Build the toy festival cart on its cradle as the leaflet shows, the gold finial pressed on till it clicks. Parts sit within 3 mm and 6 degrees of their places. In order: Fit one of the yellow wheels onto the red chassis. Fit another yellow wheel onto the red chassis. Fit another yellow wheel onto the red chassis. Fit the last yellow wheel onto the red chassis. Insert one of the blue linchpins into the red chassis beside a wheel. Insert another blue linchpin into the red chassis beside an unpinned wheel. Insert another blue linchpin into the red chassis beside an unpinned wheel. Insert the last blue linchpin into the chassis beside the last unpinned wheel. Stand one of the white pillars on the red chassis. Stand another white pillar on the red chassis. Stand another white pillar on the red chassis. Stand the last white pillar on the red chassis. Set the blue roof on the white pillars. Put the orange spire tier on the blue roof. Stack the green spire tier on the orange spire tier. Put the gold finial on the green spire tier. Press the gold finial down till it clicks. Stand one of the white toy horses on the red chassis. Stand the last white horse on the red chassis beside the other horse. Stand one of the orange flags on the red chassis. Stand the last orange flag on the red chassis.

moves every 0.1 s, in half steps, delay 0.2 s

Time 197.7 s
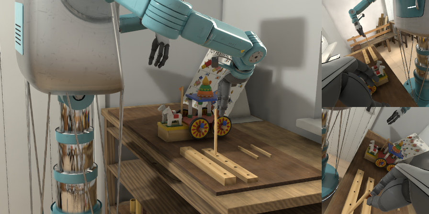C514 R543588605484599496495503600000t515543624i517554625m507544563e503518542 L495576749466592481458503591050t515486624i521421625m504421625e435541771

R467476578502538498500
R471482582502540498500
R475488586502538498500
R477494588502538498500
R479498588502538498500
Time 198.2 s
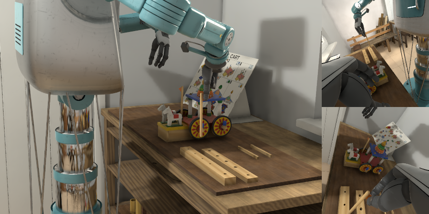C514 R534582626486599502530502595000t515543624i517554625m507544563e501515540 L495576749466592481458503591050t515486624i521421625m504421625e435541771

R481500588502540498500
R483500588500540498500
R483500590500540498500
R483498590502538496500t502510496m500501500e507584594
R481498590502538496500e503578604
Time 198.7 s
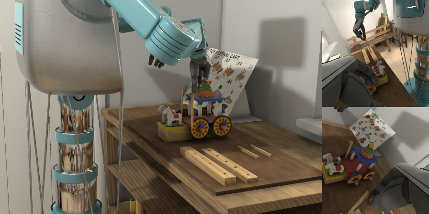C514 R529581650489599507561501580000t515543624i517554625m507544563e505534553 L495576749466592481458503591050t515486624i521421625m504421625e435541771

R481500590500538496500e497572614
R485502588500538498500e493562620
R491504584500538498500
R505508578500538496500
R519514570500536496500
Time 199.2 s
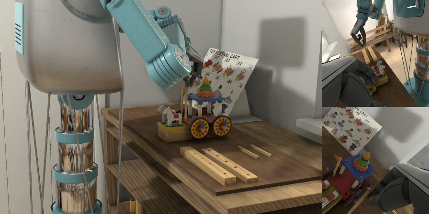C514 R525581673494599511584499554000t515543624i517554625m507545563e505554581 L495576749466592481458503591050t515486624i521421625m504421625e435541771

R526524550500528498500
R524530530500518498500
R516524514500510498500
hold
R502502500
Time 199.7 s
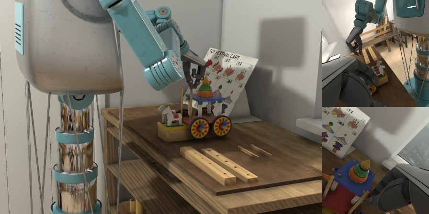C514 R529587687499599512595497531000t515543624i517554625m507545563e502560603 L495576750466592481458503591050t515486624i521421625m504421625e435541771

hold
hold
R498502500502500498500
R496504500504500496500
R496506498
R498508498
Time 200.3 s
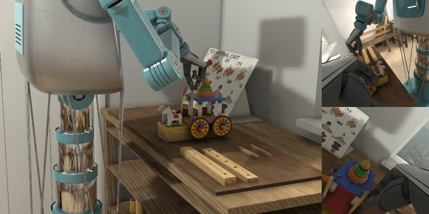C514 R530587688500599512595496530000t515543624i517554625m507545563e501560603 L495576749466592481458503591050t515486624i521421625m504421625e435541771

R500508500500500498500
R500508500
R500506500
R500506500
R502506500
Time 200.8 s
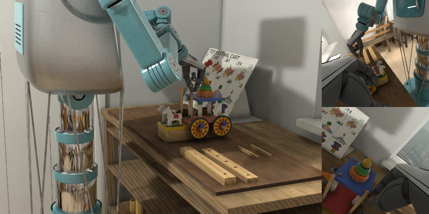C514 R529590688502599514595494530000t515543624i517554625m507545563e500561602 L495576749466592481458503591050t515486624i521421625m504421625e435541771

R502506500
R502506496502500502500
R502506492504500502500
R504508492506500502500
R502508496
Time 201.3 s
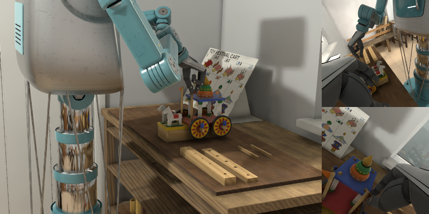C514 R530591687501599514595494530000t515543624i517554625m507545563e500561601 L495576749466592481458503591050t515486624i521421625m504421625e435541771

R500508498t503509497
hold
R500502500
hold
hold
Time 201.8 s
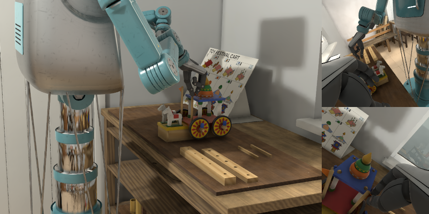C514 R530593686501599517595494530000t516542624i517554625m507545563e499562599 L495576749466592481458503591050t515486624i521421625m504421625e435541771

Rt501507498i500493498
Rt500502499i500498499
Rt500499500i500501500
Rt500499500i500501500
Rt500498500i500502500
Rt501498500i500502500
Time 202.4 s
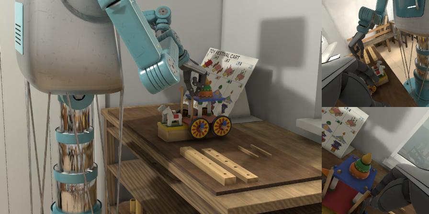C514 R530593686501599517595494530000t515541624i516556625m507545563e499562599 L495576749466592481458503591050t515486624i521421625m504421625e435541771

Rt501493500i500506500m500500502
Rt500493500i499505500m500498504
Ri499503500m500497506
Rt499497500m500500505
R500496500m500500504
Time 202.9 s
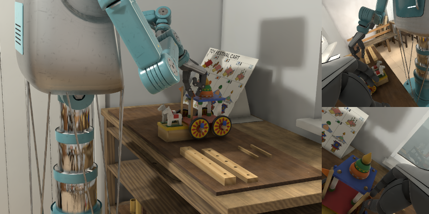C514 R530593686501599517595494530003t516534624i516561625m507544566e499562599 L495576749466592481458503591050t515486624i521421625m504421625e435541771

R500476500
R504456492500498500500m500500502e520488498
R518458466498492500500m500500502e528480468
R533472438496484500500t500496500i500503500e529474434
R541482420494480498500t500491500i500509500m499500502e527466412
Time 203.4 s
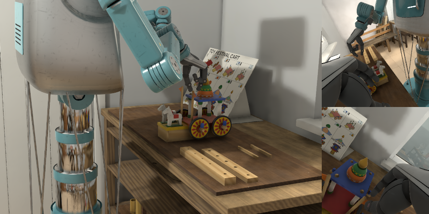C514 R531587685500599517595494531005t515533624i516561625m507543571e501561599 L495576750466592481458503591050t515486624i521421625m504421625e435541771

R543488414494478498500t500486500i500514500m499500502
R545498412496478500500t500485500i500515500
R543508412496478500500
R541516416494478498500
R539522424494480498500
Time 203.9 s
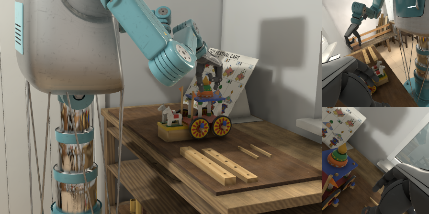C514 R542584663499599512587495548027t515518624i516576625m506543574e507551577 L495576749466592481458503591050t515486624i521421625m504421625e435541771

R530522442496486500500
R520518460498490500500
R510510480
R504502492
hold
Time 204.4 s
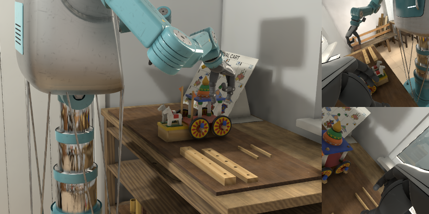C514 R549588648499600508580496560032t515514624i516579625m506543574e506541560 L495576749466592481458503591050t515486624i521421625m504421625e435541771

R500500500
hold
hold
hold
hold
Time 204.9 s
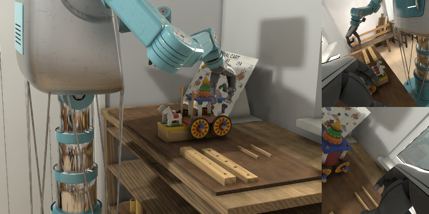C514 R550589647499600508580496560032t515514624i516579625m506543574e506540559 L495576749466592481458503591050t515486624i521421625m504421625e435541771

hold
hold
hold
hold
hold
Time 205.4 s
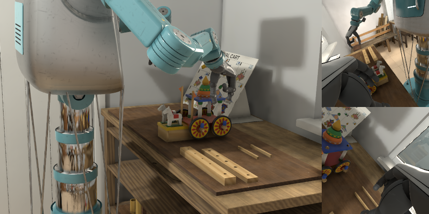C514 R550589647499600508580496560032t515514624i516579625m506543574e506540560 L495576749466592481458503591050t515486624i521421625m504421625e435541771

done
